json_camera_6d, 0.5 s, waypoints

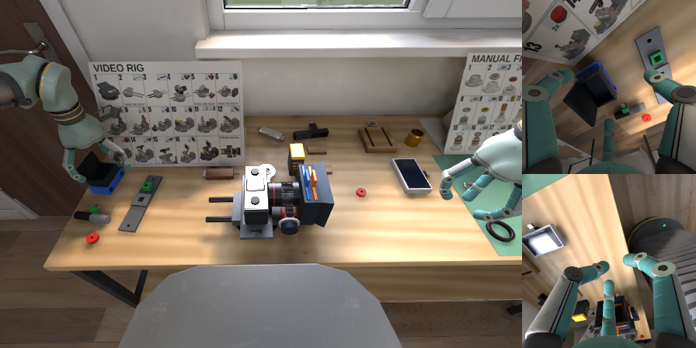R 392 46 456, 0 65 76, -75 50 -43, 32, tips 0 -8 147, 28 16 147, -27 16 147. L -425 -28 654, 0 66 75, 99 9 -8, 111, tips 0 63 146, 55 -32 146, -55 -31 147. Base. Head -1 49. Camera 567, 0 -65 -76
{"right": {"position": [0.392, 0.046, 0.456], "rotation": [0.657, 0.574, -0.489, -0.754, 0.496, -0.430], "gripper": 0.032, "thumb": [0.000, -0.008, 0.147], "index": [0.028, 0.016, 0.147], "middle": [-0.027, 0.016, 0.147]}, "left": {"position": [-0.425, -0.028, 0.654], "rotation": [0.121, -0.747, 0.653, 0.993, 0.091, -0.080], "gripper": 0.111, "thumb": [0.000, 0.063, 0.146], "index": [0.055, -0.032, 0.146], "middle": [-0.055, -0.031, 0.147]}, "base": [0.000, 0.000, 0.000], "head": [-0.018, 0.860]}

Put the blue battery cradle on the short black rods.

{"right": {"position": [0.392, 0.046, 0.456], "rotation": [0.657, 0.574, -0.489, -0.754, 0.496, -0.430], "gripper": 0.032, "thumb": [0.000, -0.008, 0.147], "index": [0.027, 0.016, 0.146], "middle": [-0.027, 0.016, 0.147]}, "left": {"position": [-0.431, 0.015, 0.703], "rotation": [0.120, -0.754, 0.645, 0.993, 0.091, -0.077], "gripper": 0.110, "thumb": [0.000, 0.064, 0.146], "index": [0.055, -0.032, 0.146], "middle": [-0.055, -0.031, 0.147]}, "base": [0.000, 0.000, 0.000], "head": [-0.018, 0.860]}
